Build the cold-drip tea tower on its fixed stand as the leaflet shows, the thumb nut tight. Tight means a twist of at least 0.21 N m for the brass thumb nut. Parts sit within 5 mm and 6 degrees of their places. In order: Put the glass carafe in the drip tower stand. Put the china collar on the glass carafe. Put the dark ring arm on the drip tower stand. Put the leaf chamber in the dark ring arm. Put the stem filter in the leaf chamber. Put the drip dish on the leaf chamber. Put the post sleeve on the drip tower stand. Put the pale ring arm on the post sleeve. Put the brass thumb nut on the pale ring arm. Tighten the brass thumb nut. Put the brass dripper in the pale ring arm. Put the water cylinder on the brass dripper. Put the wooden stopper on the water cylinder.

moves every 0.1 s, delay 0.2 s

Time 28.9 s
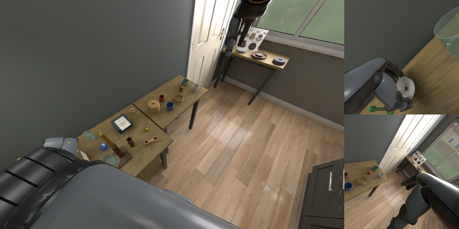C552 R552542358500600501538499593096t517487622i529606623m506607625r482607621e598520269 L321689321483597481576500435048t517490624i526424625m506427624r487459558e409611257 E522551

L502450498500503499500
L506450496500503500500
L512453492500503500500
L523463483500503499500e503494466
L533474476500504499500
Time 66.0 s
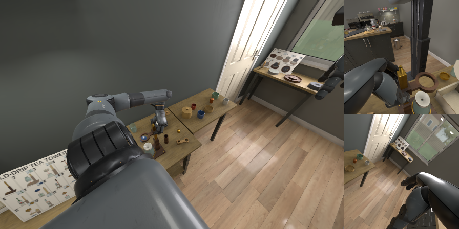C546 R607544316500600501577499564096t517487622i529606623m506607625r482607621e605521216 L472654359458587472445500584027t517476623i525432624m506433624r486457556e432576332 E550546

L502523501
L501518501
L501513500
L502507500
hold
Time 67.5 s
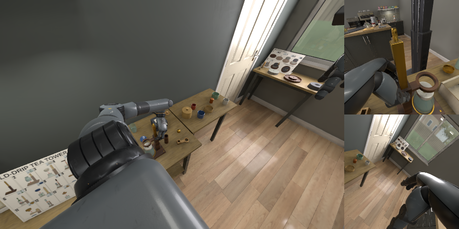C546 R607543317500600501577499564096t517487622i529606623m506607625r482607621e606521217 L472669359459587472445501583027t518476624i525432624m506433624r486457556e439587332 E550546

hold
hold
Lt499482495i500509498
hold
hold
L501500500
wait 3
Lt500488497i500506498m500505498
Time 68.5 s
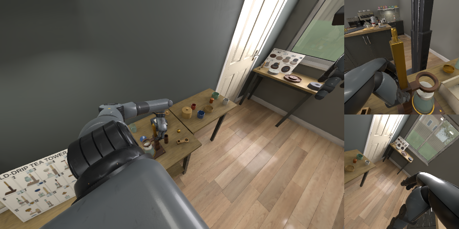C546 R607544316500600501577499564096t517487622i529606623m506607625r482607621e605521217 L472669359459587472445501583027t517476624i525432624m506432624r486457556e439587331 E550546

Lt500497500i500501500m500501500
Lt500501500i500499500m500499500
Lt500501500i500498500m500499500
L500500501t500501500i500498500m500498500
Lt500502500i500497500m500497500
Lt500506500i501494500m500493500r500501502
Lt500508500i501492500m500491500r500501505
Lr500501505
Lr500501505
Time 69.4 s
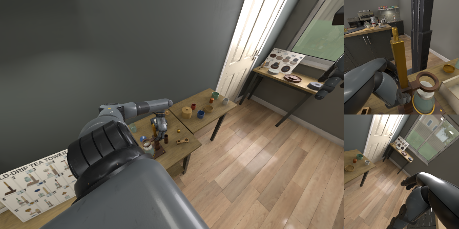C546 R607544316500600501577499564096t517487622i529606623m506607625r482607621e605521216 L472669359460587472445501583035t517480624i526428625m506428624r486457557e439587331 E550546

Lt500501500i500498500r500501505
Lr500501504
Lr500501503
hold
Lr500500501
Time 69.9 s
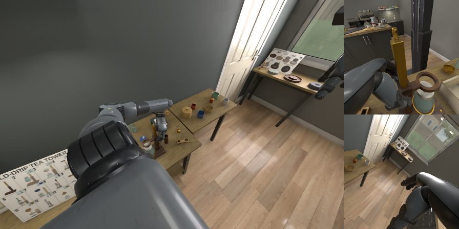C546 R607544316500600501577499564096t517487622i529606623m506607625r482607621e605521216 L472669359460587472445501583048t517486624i526421625m506421624r487459565e439587331 E550546

Lr500500501
hold
L502497501t500504500i500496500m500496500
L507487504t500509500i501491500m500491500
L512477507t500514500i501486500m500486500
L514470509t500513500i501487500m500487500
L513466509501498499500
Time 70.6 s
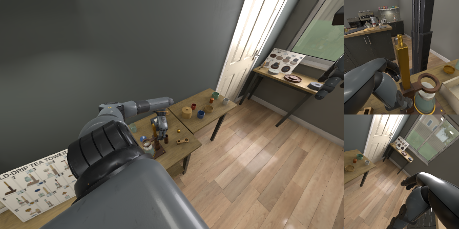C546 R607544316500600501577499564096t517487622i529606623m506607625r482607621e605521216 L474665361460587472445501583059t517491624i527415625m506415624r487460567e439586332 E550546

L506464506502491497500
L499464502503485495500
L494465503504483494500
L491468507505483494500
L488477516505483495500e481474493
